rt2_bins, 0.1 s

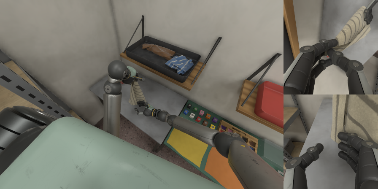R 483 215 85, 17 91 -37, 99 -15 7, 30, tips 0 -25 145, 23 23 147, 0 23 147, -23 23 146. L 519 254 366, 61 6 -79, -79 5 -60, 0, tips 0 1 144, 23 4 144, 0 -13 150, -23 2 144. Base. Head 23 54. Camera 122 29 829, 53 22 -82, 39 -92 0

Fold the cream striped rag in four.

0 128 128 128 128 128 128 195 128 128 128 128 128 128 128 128 128 128 128 128 128 128 128 128 128 128 255 128 128 128 128 128 128 128 128 128 128 128 128 128 128 128 128 128
